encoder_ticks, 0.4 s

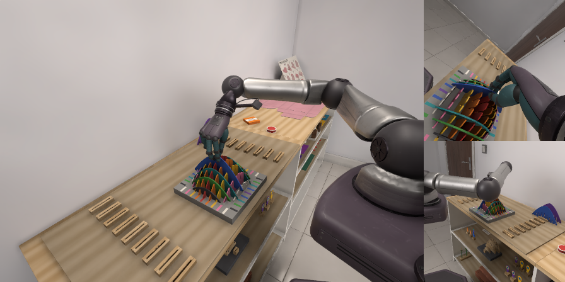R joints 44 88 97 96 -52 73 -60, 471 151 153, -2 9 -100, -31 95 9, 0, tips 15 38 124, 24 51 126, 7 51 125, -10 43 56, -22 42 51. Torso joints 666. Base. Camera 14 503 524, 71 -52 -48, -61 -79 -5
2554,3055,3147,3145,1454,2874,1370,0,15,38,124,24,51,126,7,51,125,-10,43,56,-22,42,51,666,0,0,2048

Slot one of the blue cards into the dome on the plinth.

2553,3046,3153,3141,1461,2878,1375,0,15,36,124,24,54,126,7,53,125,-10,43,56,-22,42,50,666,0,0,2048
